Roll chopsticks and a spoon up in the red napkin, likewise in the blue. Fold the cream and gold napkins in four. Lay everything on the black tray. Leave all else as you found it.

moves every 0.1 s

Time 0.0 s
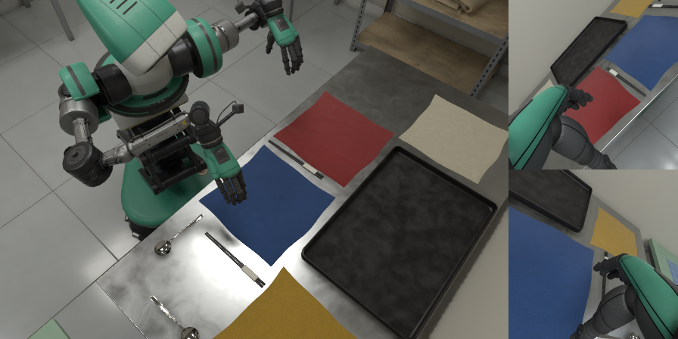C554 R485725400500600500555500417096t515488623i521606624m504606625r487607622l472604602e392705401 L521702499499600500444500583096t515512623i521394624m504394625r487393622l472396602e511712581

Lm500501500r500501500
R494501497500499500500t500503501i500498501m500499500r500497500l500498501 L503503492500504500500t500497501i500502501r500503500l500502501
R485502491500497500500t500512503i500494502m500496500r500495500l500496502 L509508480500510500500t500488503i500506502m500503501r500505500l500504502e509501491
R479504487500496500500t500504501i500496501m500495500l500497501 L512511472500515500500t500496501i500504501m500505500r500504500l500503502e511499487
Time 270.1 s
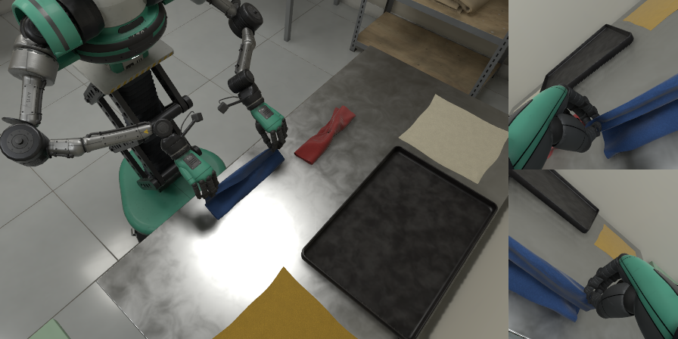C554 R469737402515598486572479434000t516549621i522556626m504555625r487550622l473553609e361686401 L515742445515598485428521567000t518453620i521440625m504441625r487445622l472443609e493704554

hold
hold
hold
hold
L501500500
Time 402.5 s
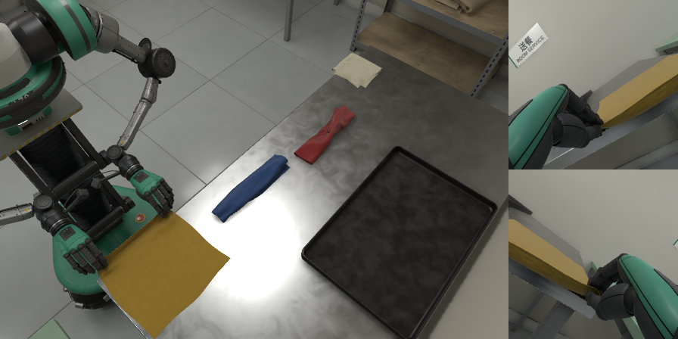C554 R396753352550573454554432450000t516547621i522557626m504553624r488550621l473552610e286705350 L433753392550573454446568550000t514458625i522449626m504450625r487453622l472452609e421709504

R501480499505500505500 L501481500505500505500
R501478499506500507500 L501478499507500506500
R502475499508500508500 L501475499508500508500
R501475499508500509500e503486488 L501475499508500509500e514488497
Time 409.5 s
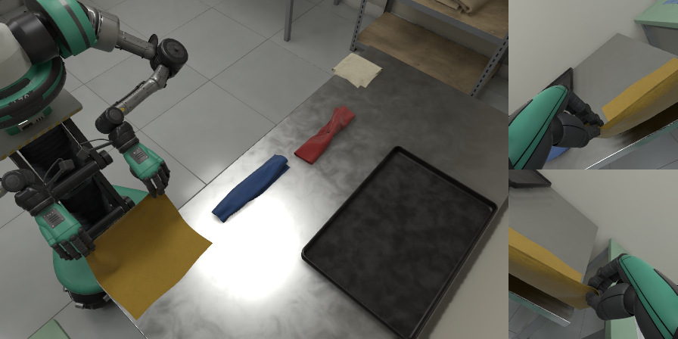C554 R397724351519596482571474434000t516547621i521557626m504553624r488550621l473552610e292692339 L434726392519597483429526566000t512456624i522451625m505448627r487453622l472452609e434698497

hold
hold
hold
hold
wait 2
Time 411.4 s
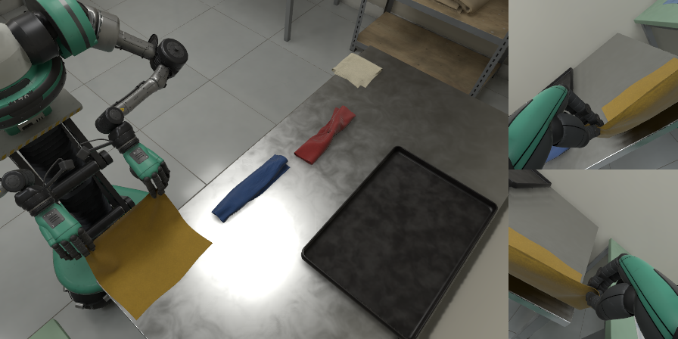C554 R397724351519596482571474434000t516547621i521557626m504553624r488550621l473552610e292692339 L434726392519597483429526566000t512456624i522451625m505448627r487453622l472452609e434698497

hold
hold
hold
hold
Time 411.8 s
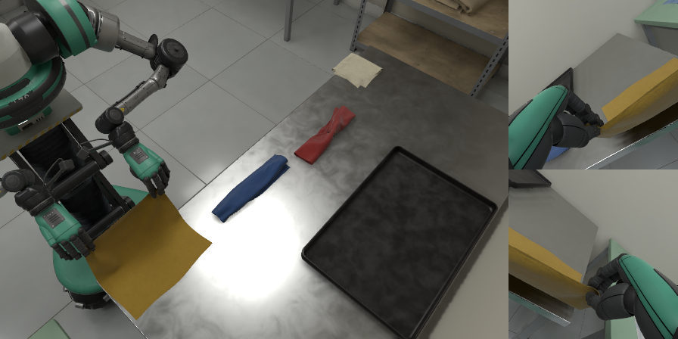C554 R397724351519596482571474434000t516547621i521557626m504553624r488550621l473552610e292692339 L434726392519597483429526566000t512456624i522451625m505448627r487453622l472452609e434698497

hold
hold
hold
hold
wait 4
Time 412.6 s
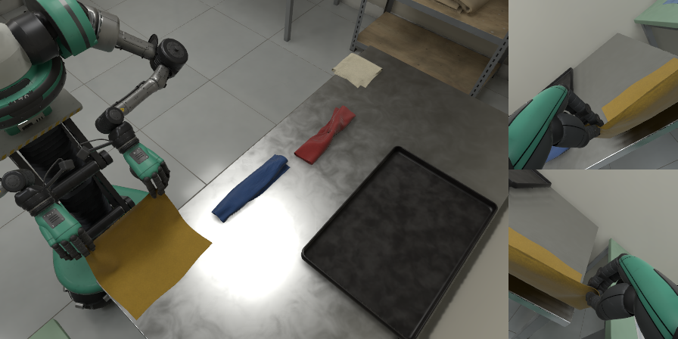C554 R397724351519596482571474434000t516547621i521557626m504553624r488550621l473552610e292692339 L434726392519597483429526566000t512456624i522451625m505448627r487453622l472452609e434698497

hold
hold
hold
hold
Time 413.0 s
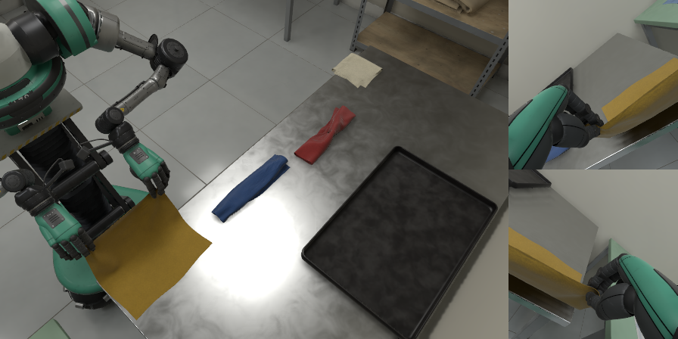C554 R397724351519596482571474434000t516547621i521557626m504553624r488550621l473552610e292692339 L434726392519597483429526566000t512456624i522451625m505448627r487453622l472452609e434698497

hold
hold
hold
hold
hold
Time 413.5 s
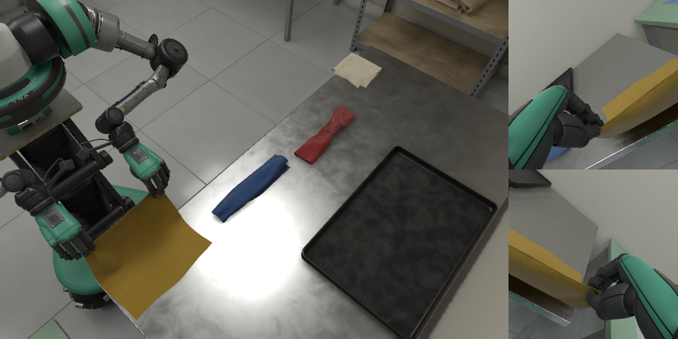C554 R397724351519596482571474434000t516547621i521557626m504553624r488550621l473552610e292692339 L434726392519597483429526566000t512456624i522451625m505448627r487453622l472452609e434698497

hold
hold
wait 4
R498496502 L499497502
R496493503 L497494503
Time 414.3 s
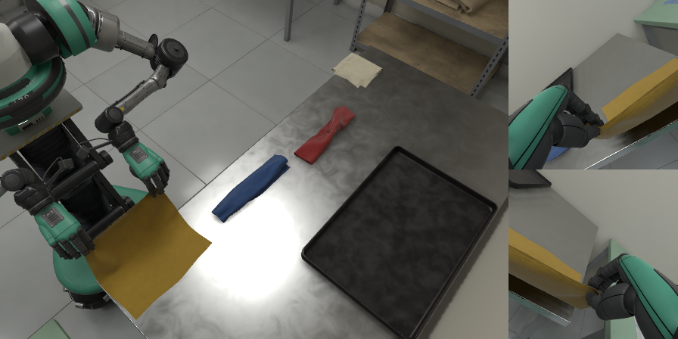C554 R396723352520596482571474435000t516547621i521557626m504553624r488550621l473552610e292692339 L434725392519597483429526566000t512456624i522451625m505448627r487453622l472452609e434698497

R496492503 L497492503
R496493502 L497492503
R496493502e500494497 L497493503
R496493503 L497494503
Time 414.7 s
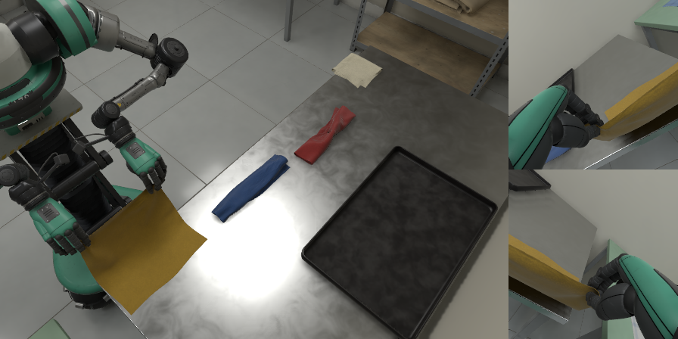C554 R395720353520596482571473435000t516547621i522557626m504553624r488550621l473552610e292690338 L432722393519597483429526565000t512456624i522451625m505448627r487453622l472452609e434697497

R498495502 L498496502
hold
hold
hold
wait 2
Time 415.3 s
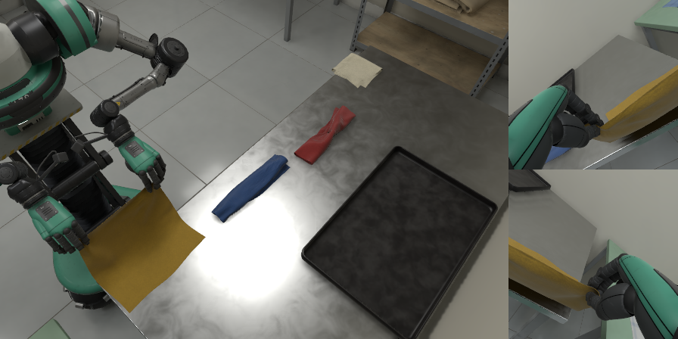C554 R394719353519596482571474434000t516547621i521557626m504553624r488550621l473552610e292690338 L432721393519597483429526565000t512456624i522451625m505448627r487453622l472452609e434697497

R501506499501500502500 L500506500501500501500
R502512498502500503500 L501512499502500502500
R504514497503500503500 L502514499502500503500e500499500
R504513496503500502500 L502514499502500503500
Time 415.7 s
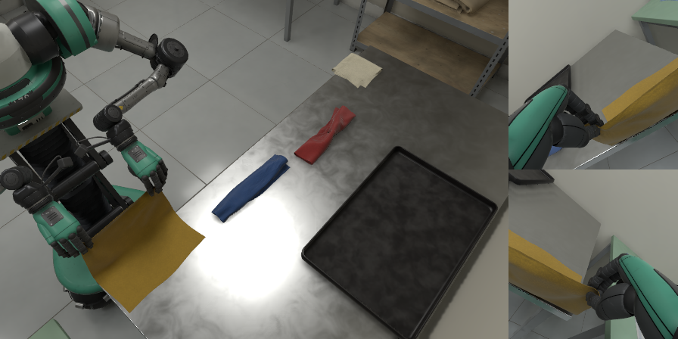C554 R396724353516598485572478434000t516547621i521557626m504553624r488550621l473552610e293691338 L432726393516598485428522566000t512456624i522451625m505448627r487453622l472452609e434698497

R504512495503500503500 L502513499503500503500
R505511495503500503500 L502512498503500503500
R506510494503500503500 L504510497503500504500
R507510494503500504500 L505510496504500504500
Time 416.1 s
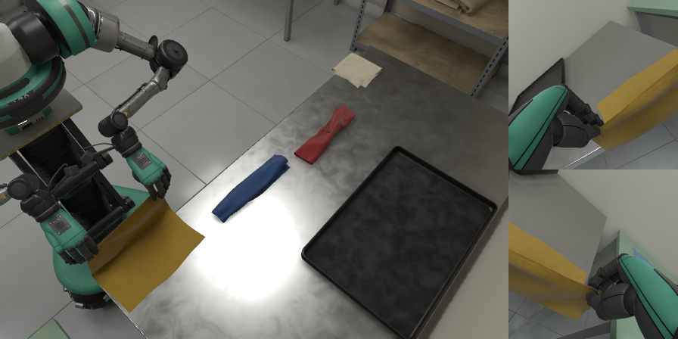C554 R398729351511599490573485433000t516547621i522557626m504553624r488550621l473552610e294692339 L433731392511599490427515567000t512456624i522451625m505448627r487453622l472452609e434698496

R508509493504500504500 L507510495504501504500
R508508492504500504500 L508509494504500504500
R509506491504500504500 L510506492504500504500
R510505489504500504500 L510505491504500504500
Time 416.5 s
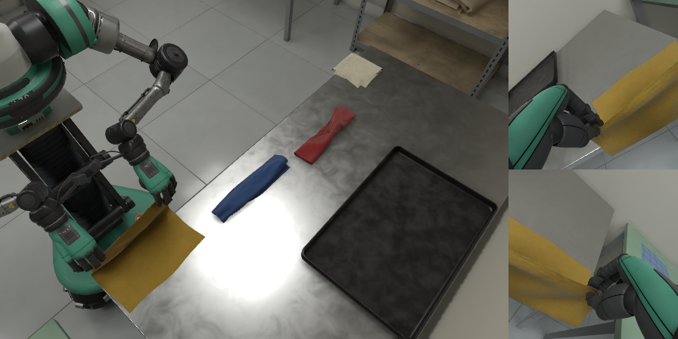C554 R401733347505600496573494432000t516547621i522557626m504553624r488550621l473552610e299693339 L437735390505600496427506568000t512456624i522450625m505448627r487453622l472452609e434699492

R512505488504500504500 L511504491504500505500
R513505488504500504500 L512504490504500505500
R514505488504500505500 L513504489504500504500
R514507487504500505500 L514506489504500504500
